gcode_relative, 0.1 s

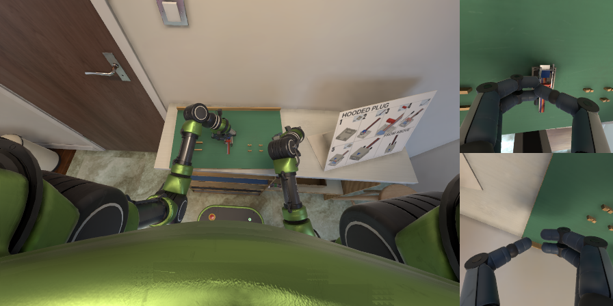R 498 -222 92, 55 0 -84, -42 86 -28, 12, tips 0 -15 129, 12 14 130, -12 14 131. L 495 52 43, 9 -14 -99, -1 -99 14, 0, tips 0 6 128, 12 -5 130, -12 -4 131. Camera 91 3 800, 39 2 -92, 6 -100 0

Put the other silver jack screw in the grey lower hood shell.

T1 G91 G1 X0.0 Y0.0 Z0.0 A0.0 B0.0 C0.0 S13.1
T2 G91 G1 X0.2 Y0.0 Z-0.9 A0.3 B0.7 C0.6 S0.0
